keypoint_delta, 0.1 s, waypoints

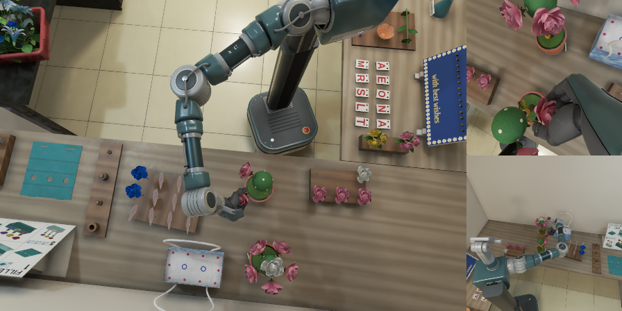R 32 973 90, 53 61 59, 6 66 -74, 13, tips 15 26 124, 16 64 125, 6 43 67, -10 41 60, -22 40 54. Base. Camera 1238, 0 97 22, 100 0 0

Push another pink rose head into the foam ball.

R495497495501508492500492509t500503499i501496499m500500502r500501500l501500501 B500500499
